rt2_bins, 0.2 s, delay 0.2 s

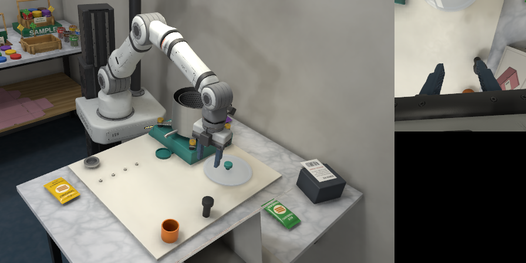R 689 80 178, -1 0 -100, 90 43 -1, 52. Base. Camera 1428 -464 872, -70 46 -55, 50 86 9

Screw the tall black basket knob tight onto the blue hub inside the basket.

0 147 120 111 128 128 145 134 128 128 128
